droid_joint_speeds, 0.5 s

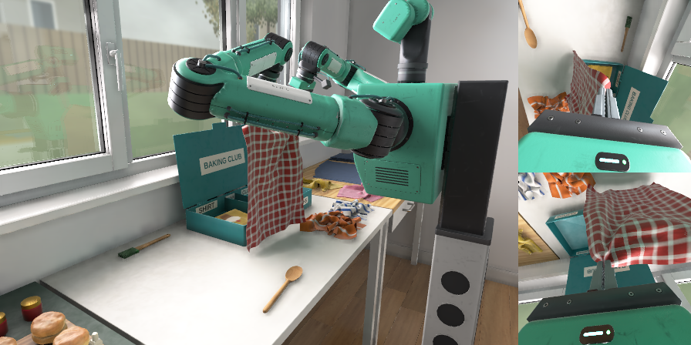R joints 112 29 -79 122 93 -100 93, 465 -61 455, 42 0 -91, -1 100 -1, 2. L joints 108 49 -73 130 94 -102 -9, 462 187 453, 42 0 -91, 91 0 42, 2. Torso joints 689. Base. Camera -171 1051 543, 56 -80 -24, -82 -57 0

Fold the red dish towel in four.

[0.00, -0.02, 0.00, -0.01, 0.00, 0.00, 0.01, 1.00, 0.00, 0.03, 0.01, 0.01, 0.00, 0.01, -0.01, 0.97, 0.000, -0.004, 0.076, 0.000]
